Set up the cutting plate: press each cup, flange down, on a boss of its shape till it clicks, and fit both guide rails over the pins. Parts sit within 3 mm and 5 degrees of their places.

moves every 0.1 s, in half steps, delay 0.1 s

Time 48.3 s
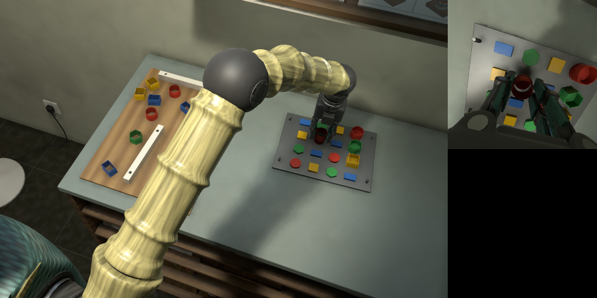C555 R580755447500600500596500471037e506628381

R499512498
R498510501
R498510501
R498516501
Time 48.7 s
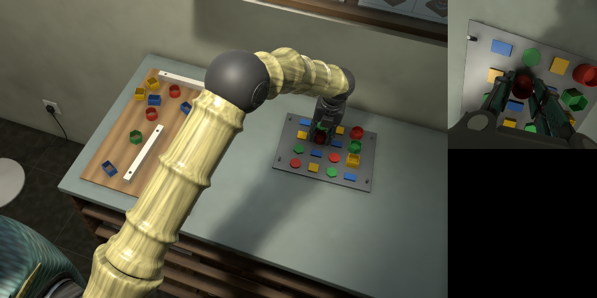C555 R581757447500600500596500471037e507630381

R498522501
R498524501
R498534501
hold
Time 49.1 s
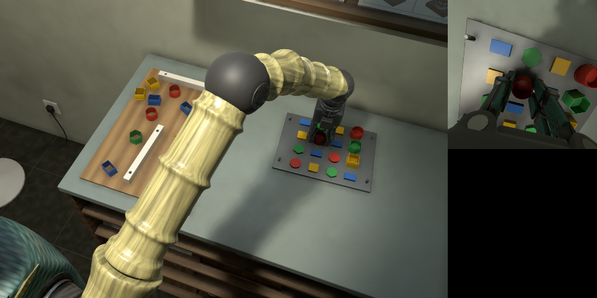C555 R581758447501600500596499471037e507631382

R498530501
R498514501
R498498501
R498494501
